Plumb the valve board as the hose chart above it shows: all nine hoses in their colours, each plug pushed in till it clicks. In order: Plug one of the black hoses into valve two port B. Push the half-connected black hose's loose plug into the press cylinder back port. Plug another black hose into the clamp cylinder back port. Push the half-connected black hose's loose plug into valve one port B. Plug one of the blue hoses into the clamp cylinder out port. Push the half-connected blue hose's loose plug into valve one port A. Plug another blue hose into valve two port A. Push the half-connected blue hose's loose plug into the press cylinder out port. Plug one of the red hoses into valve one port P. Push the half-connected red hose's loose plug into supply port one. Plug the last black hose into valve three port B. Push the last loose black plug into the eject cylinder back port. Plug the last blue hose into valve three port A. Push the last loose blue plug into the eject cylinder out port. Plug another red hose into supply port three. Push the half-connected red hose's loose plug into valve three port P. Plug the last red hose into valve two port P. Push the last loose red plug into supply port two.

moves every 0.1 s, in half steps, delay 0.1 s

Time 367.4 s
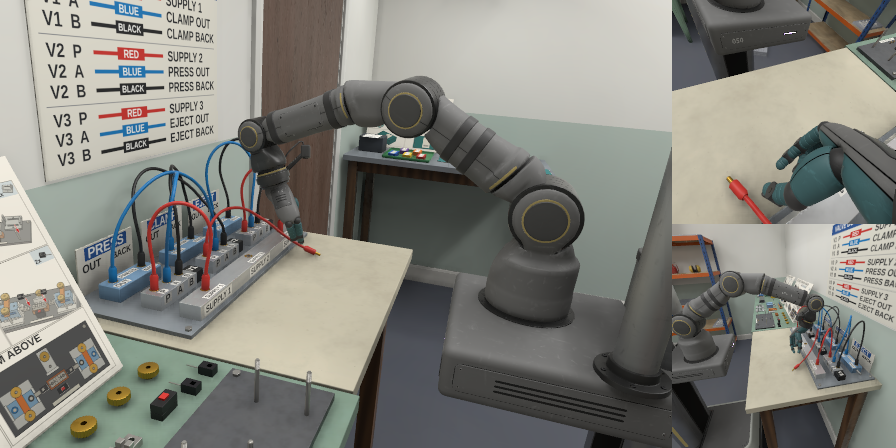C518 R487585490527583549521545413010t513523605i513556605m505536562e532515454

R495522534512540503500
R495526532510534503500
R496520522506522503500
hold
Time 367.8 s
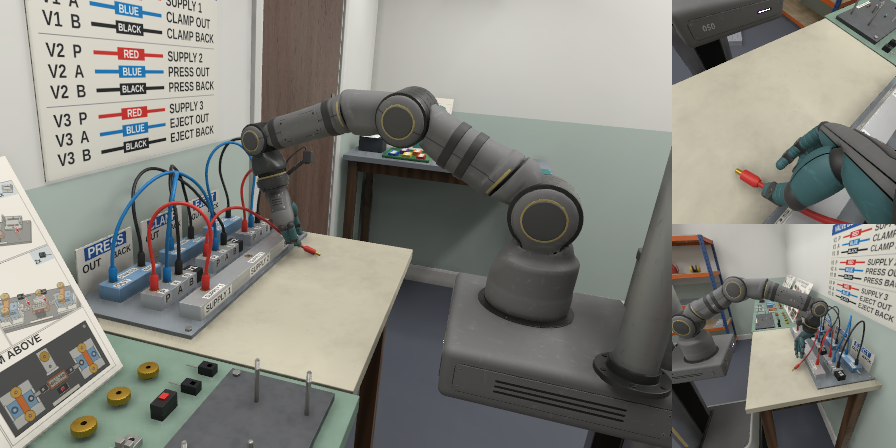C518 R487589495537580547502550414010t513523605i513556605m505536562e531519457

hold
hold
hold
R506510505
R509518511
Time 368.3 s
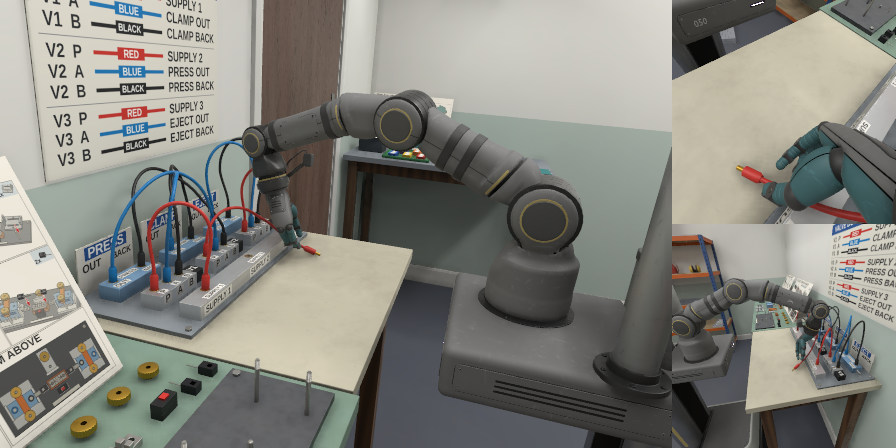C518 R486590496538580547499551414010t513523605i513556605m505536562e531521458

R513526515
R513524515
R509518511e507500513
Re514498523
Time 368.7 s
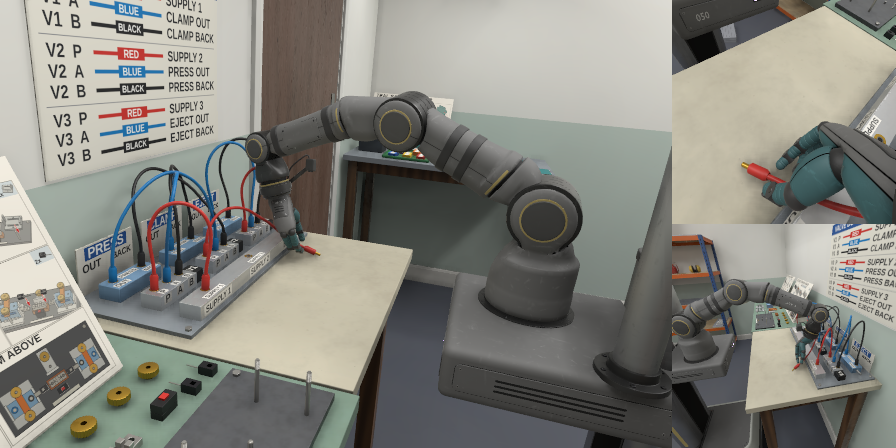C518 R488593498538580547499551414010t513523605i513556605m505536562e531521459

Re519498532
R500500500e522500538
Re524502541
Re524506541
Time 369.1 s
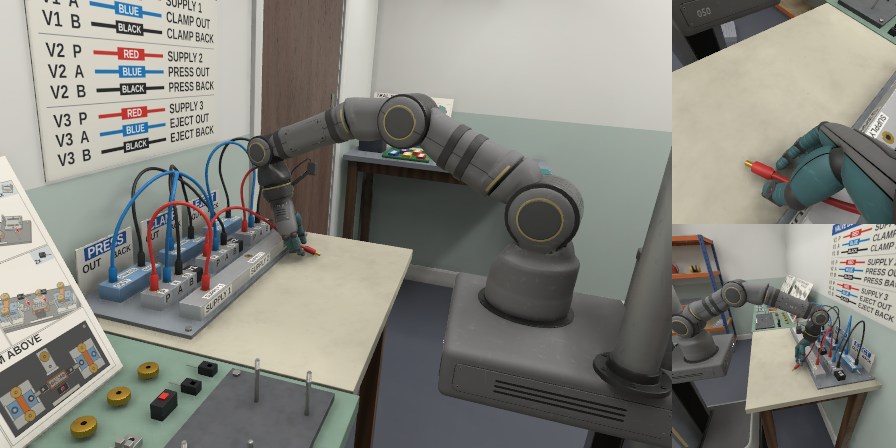C518 R489595499538580547499551414010t513523605i513556605m505536562e533521463

Rt500501500e524510541
R500500502t500506500i500496500
R502504504
R502506504t500505500i500496500
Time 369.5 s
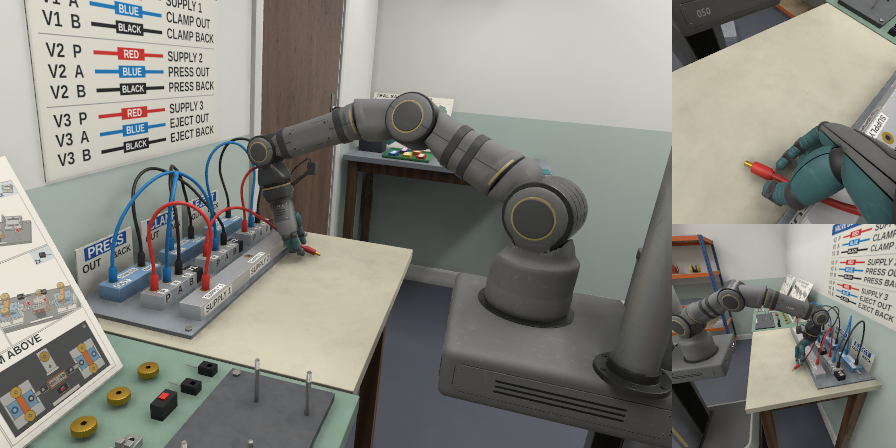C518 R489595499537580547499551414008t513525605i513555605m505536562e537523469

Rt500505500i500495500
R502504502t500505500i500495500
Rt500505500i501495500
Rt500502500i500498500
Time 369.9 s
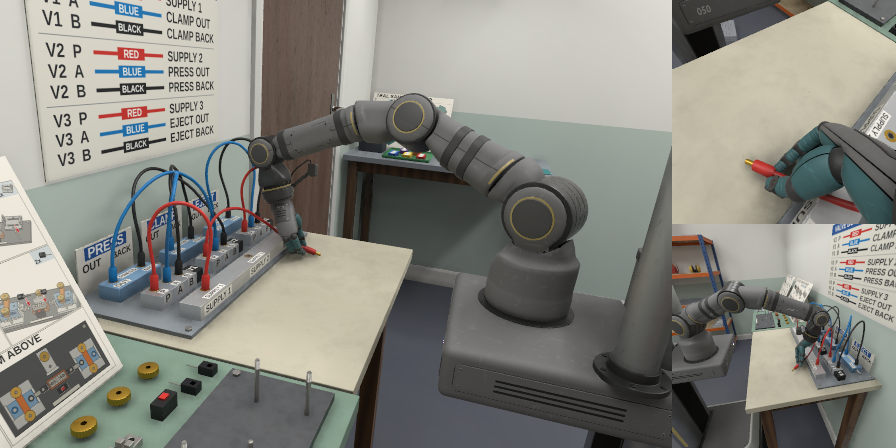C518 R489596499537580547499551414000t513531605i513550606m505536562e537523470

Rt500508497i501492497m500500499
R500494500t501511496i502489496m500500497
R500488500
R496462498499502506500m500500497
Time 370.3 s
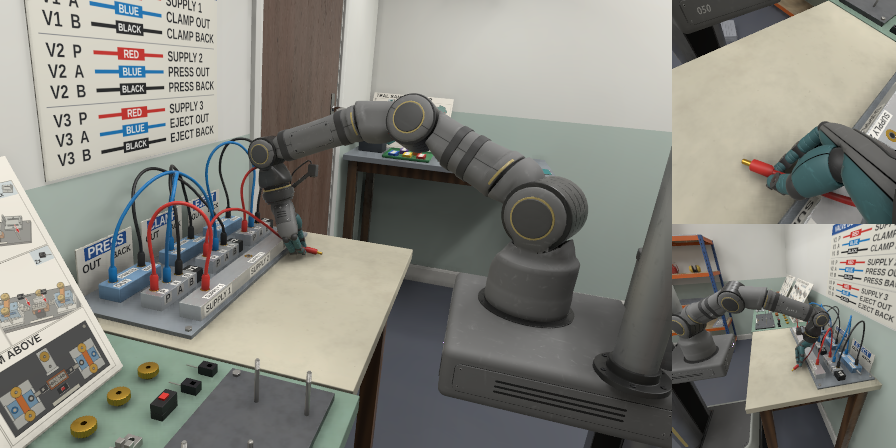C518 R489596499537580547499551414000t513533604i513547605m505536561e537523470

R491432491499504512500m500500497
R482412480497508528500
R469410463496512546500m500500497
R460426452494516562500e579406490
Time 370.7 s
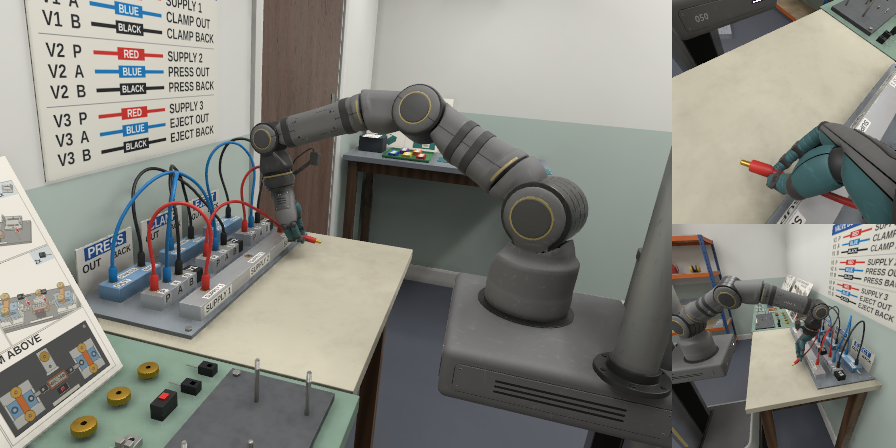C518 R487588498533582546494550414000t513534604i514547605m505537558e540518469

R455446443493518570500m500500498e586412488
R455466443493520574500t501511496i502489496m500500498
R455480443493520574500t501513495i502487495m500500498
R457490444493520576500t501515494i502485494
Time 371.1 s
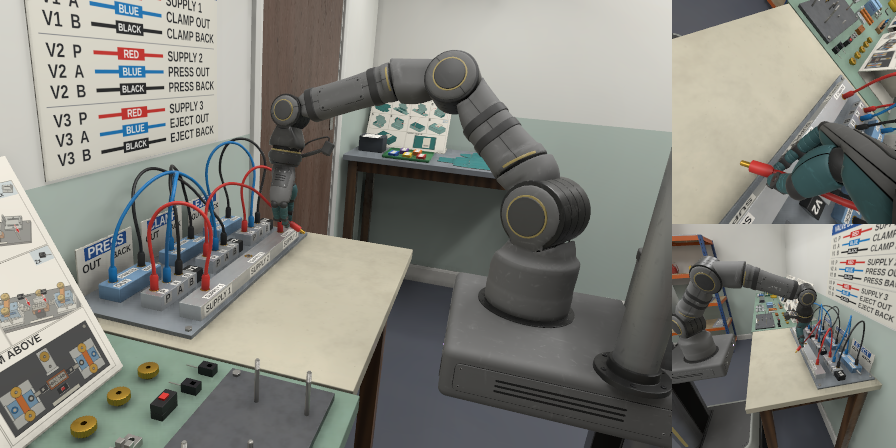C518 R480578490506591542470541414000t513534604i514547605m505537555e552503467

R459496446493518576500t501516493i502483493m500501499
R463500450493520576500t501518492i502482492m500501499
R466502453493520574500t502519492i503481492
R474496457495520574500t502514495i503486495
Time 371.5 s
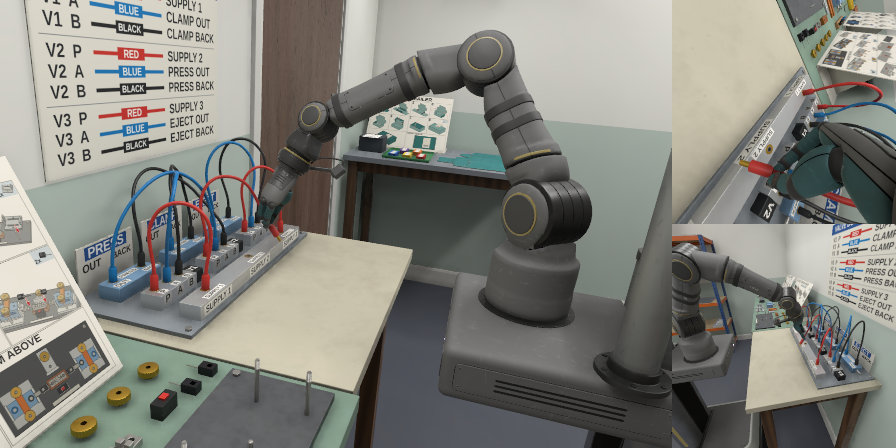C518 R471577480472588539448521417000t512535604i514546605m505537553e564496466

R480482460495520574500t501508497i501492497m500500501
R485478470496518562500t500507498i500493498m500500502
R492492481496512542500t500508497i500492497m500499503
R497504492498506524500t501509497i501491496
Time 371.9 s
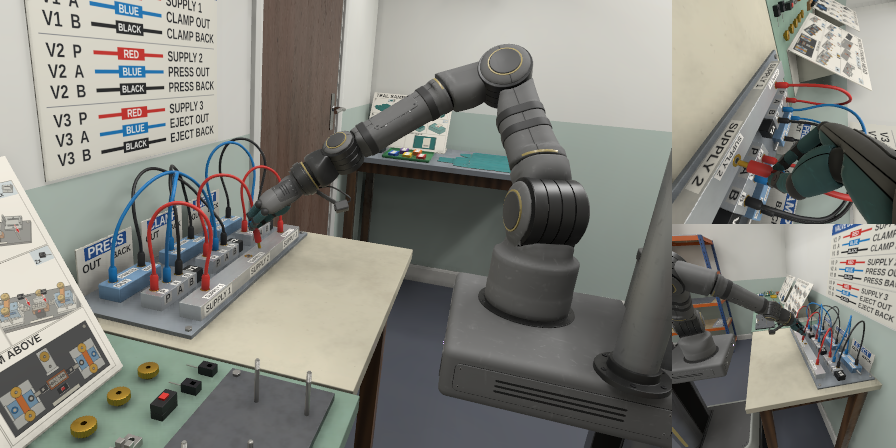C518 R467576474445573541436496423000t513535604i514546606m505538554e576503478

R498510496t502511496i502489496
Rm500500499
Rt501508497i501491497m500501498
hold
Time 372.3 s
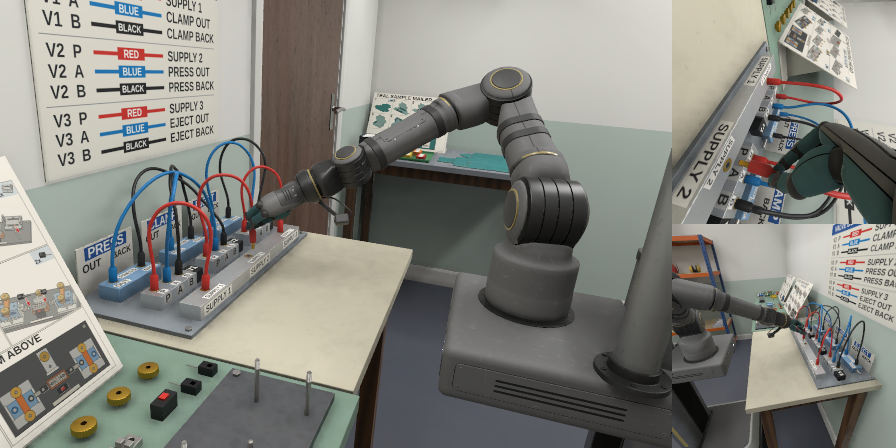C518 R466576472439567542435488425000t512535604i514546606m505537556e579510485

Rm500501498
R500502502
R497510508
R497520512
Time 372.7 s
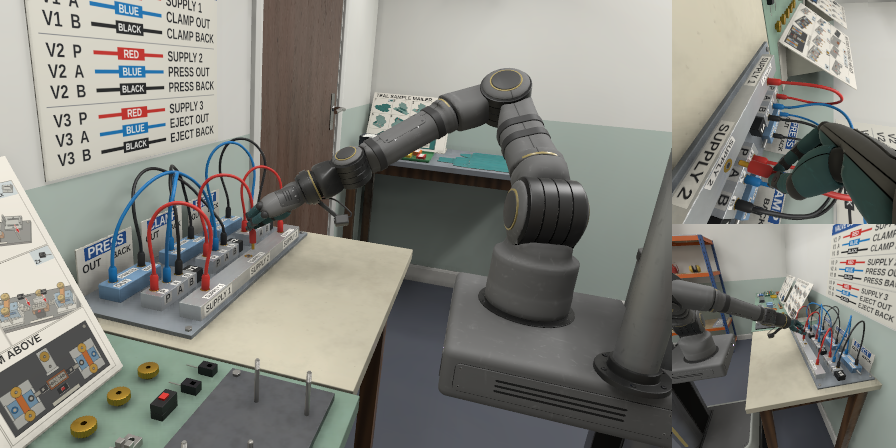C518 R466576472439567542435488425000t512534604i514546606m505538553e579510485

R495522512
R493518507
R490512503
R490510501
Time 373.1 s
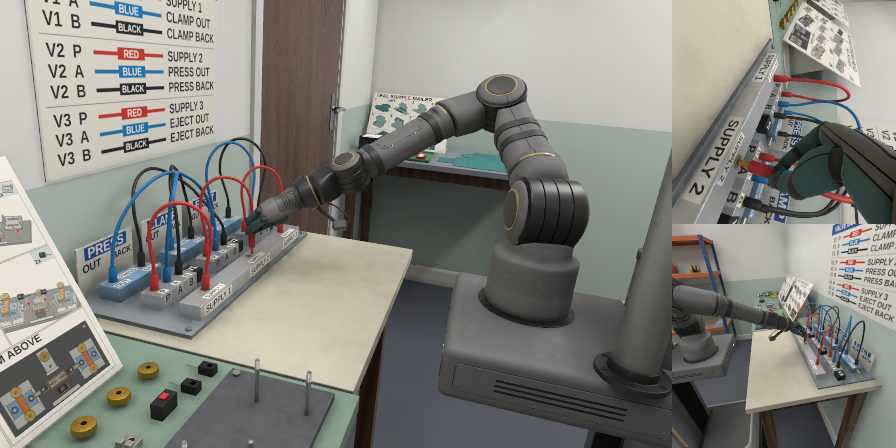C518 R465579474439567542435488425000t512534604i514546606m505538553e579513487

R488508501
R490508501
R494508499
R500506500
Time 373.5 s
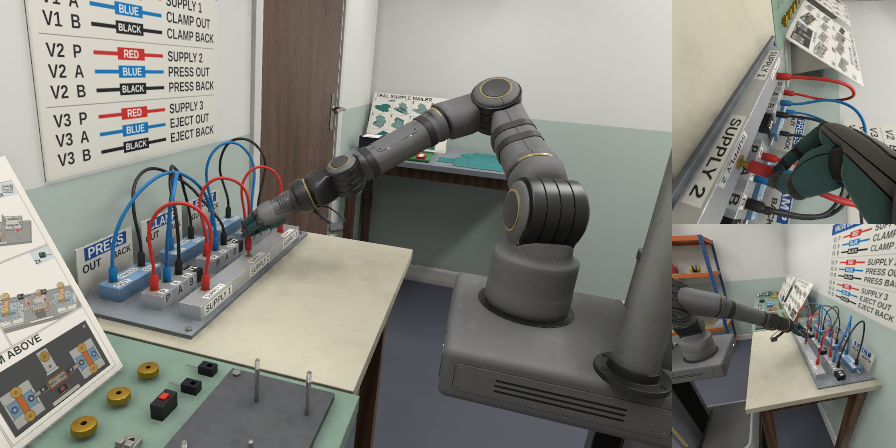C518 R464581474439567542435488425000t512534604i514546606m505538553e577514488

hold
hold
R500502500t502511497i502489496
Rt501513496i502487495
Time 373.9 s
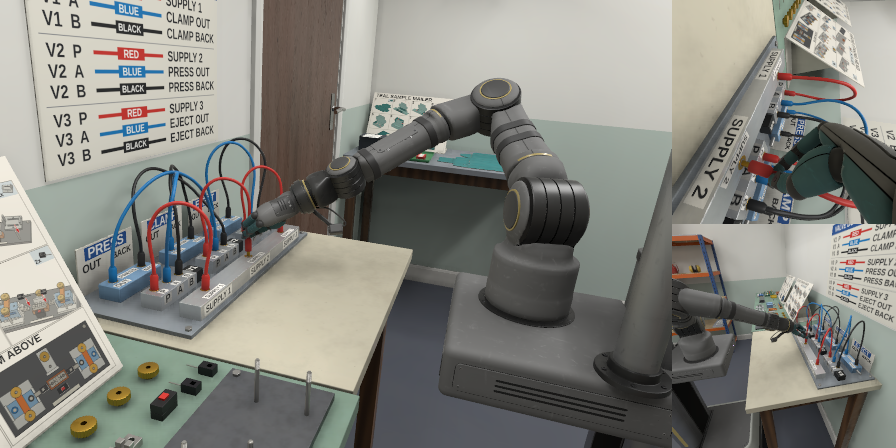C518 R464581474439567542435488425000t512534604i514546606m505538553e577515488

Rt502514495i503486494
Rt502517493i503482492
R502506498504500502500t503519492i504480491
R507512495509500507500
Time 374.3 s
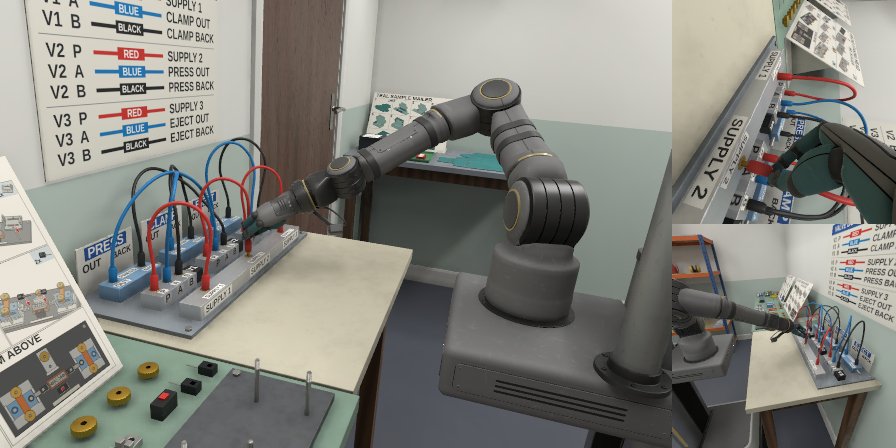C518 R464581474439567542435488425000t514535604i516547606m505538553e577515488

R509516493511500509500
R507518495
R504518498
R504522500
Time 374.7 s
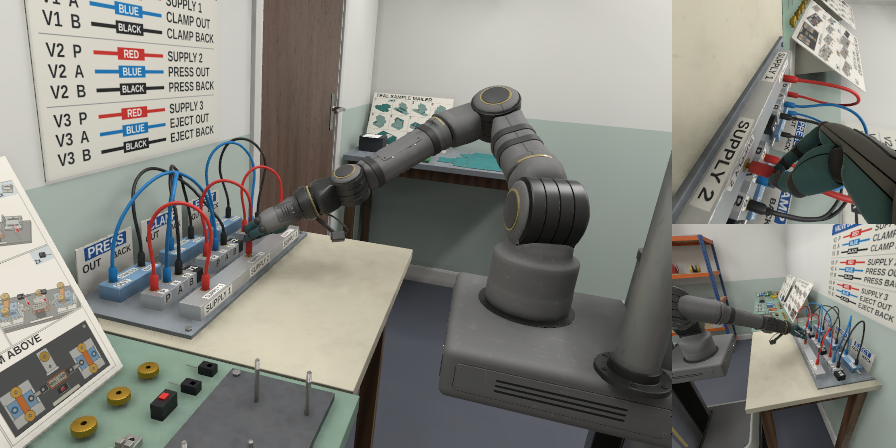C518 R465583473436562546435489425000t512535604i513547606m505538553e578518490

R504524500
R502528500
R502528500
hold
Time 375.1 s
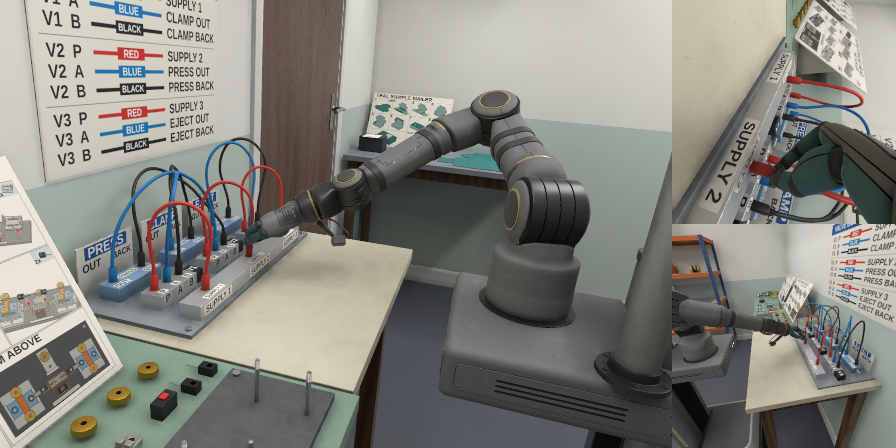C518 R465584473436561546435489424000t511536604i513548606m505538553e578520491

hold
hold
hold
R500510502
R500504502
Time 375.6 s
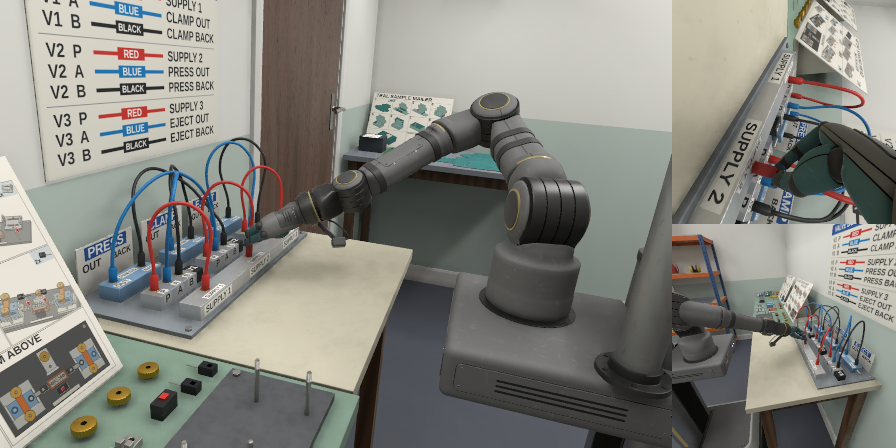C518 R465585473436561546435489424000t509537604i513549606m505538553e578521492

R500498502
R502494502
R502494500t505517492
hold
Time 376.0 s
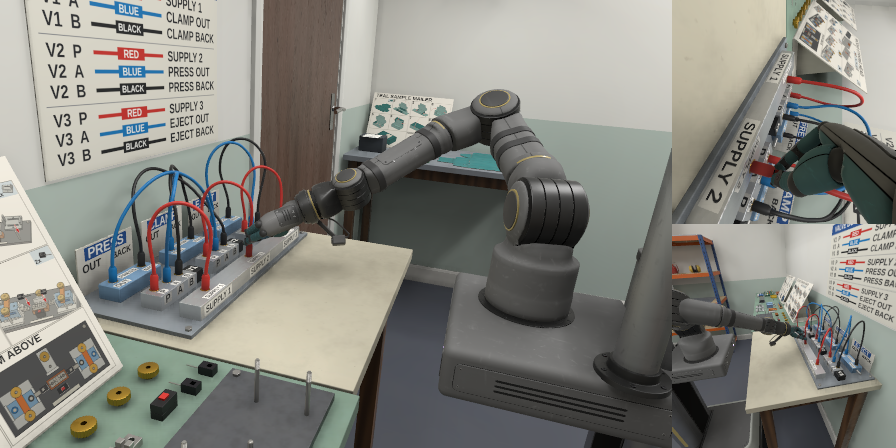C518 R465584473436562546435489425000t510537604i513548606m505538553e578520491

R502496500t504510496i503485494m500500501
R508492499t503497499i501497498m500500504
R533470495t502488501i499506499m500499505
R563446490t501487500i499507499m500499507
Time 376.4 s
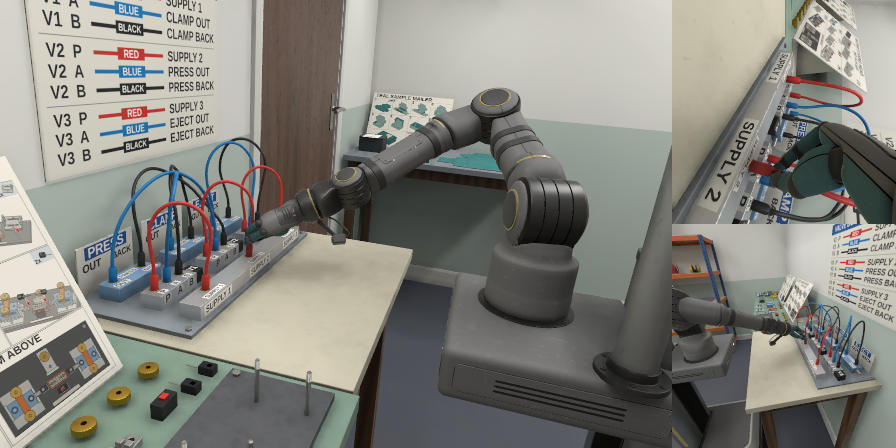C518 R466584473436562546435489425000t512534604i514549606m505538555e578519491

R596422479t500489501i499506499
R611408475t500497500i499502500m500499503
R594384485t500495500i500505500m500500502
R573374495t500490500i500509500
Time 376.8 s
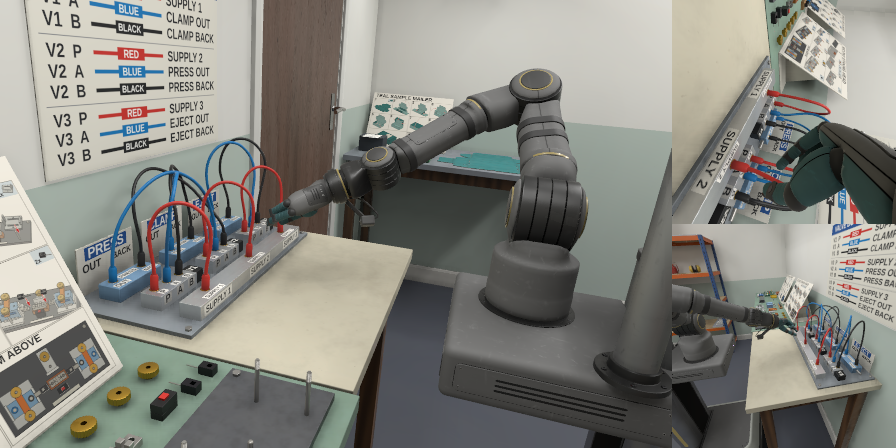C518 R480571470436562546435489425009t513524604i512556605m505537561e592510484

R566422486t500489500i500510500
R567484472
R553516473
hold
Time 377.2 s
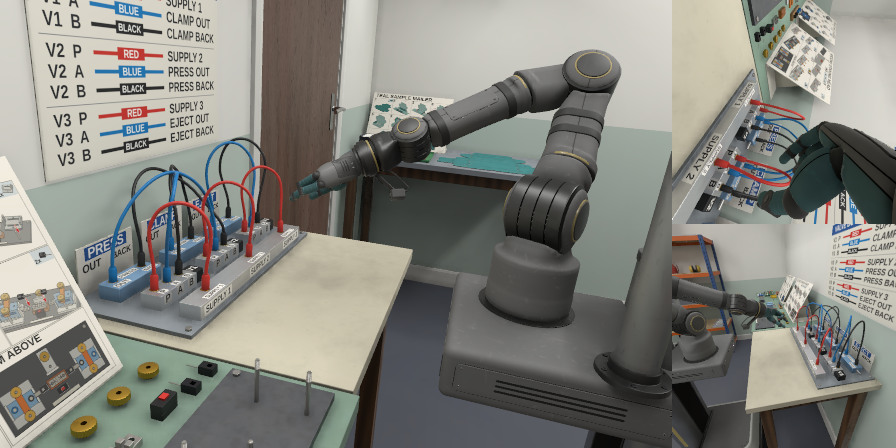C518 R491560468436562546435489425025t512514604i512565605m505537562e608501470

R511508493
hold
R500502500
hold
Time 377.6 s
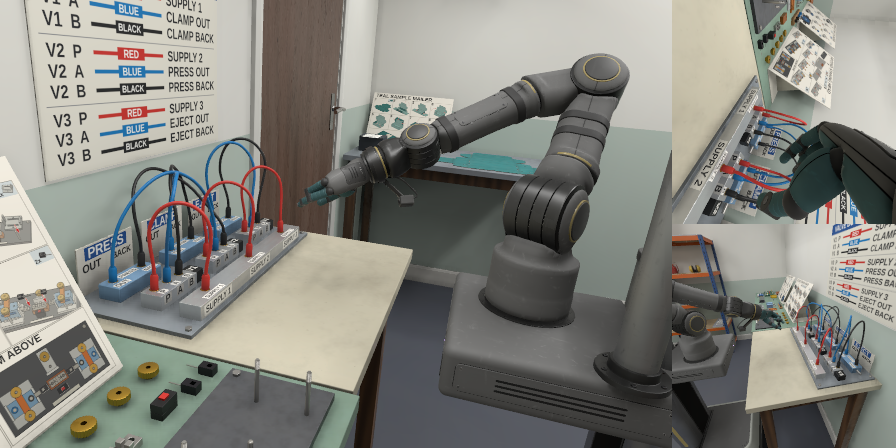C518 R494561466436562546435489424026t512513604i512566605m505537562e611502470

hold
hold
hold
hold
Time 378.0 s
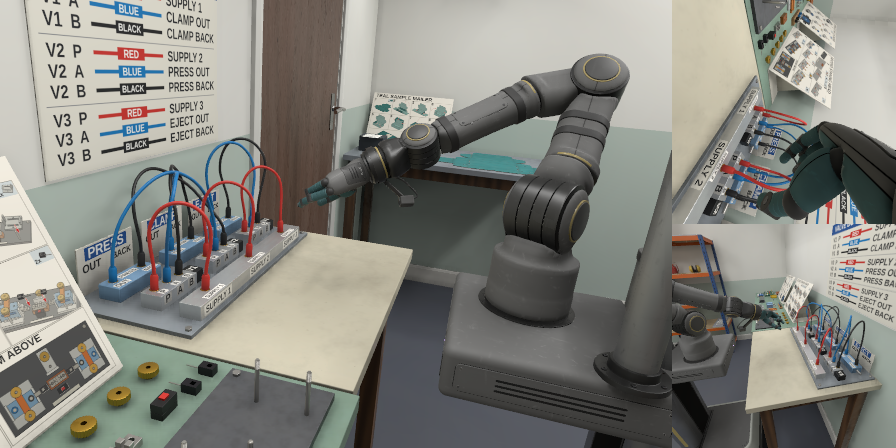C518 R494561466436562546435489424026t512513604i512566605m505537562e611502470

hold
hold
hold
hold
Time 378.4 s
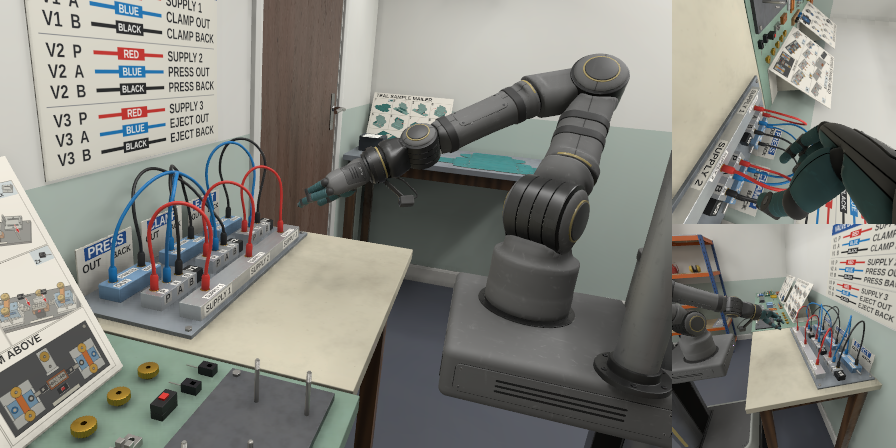C518 R494561466436562546435489424026t512513604i512566605m505537562e611502470

done
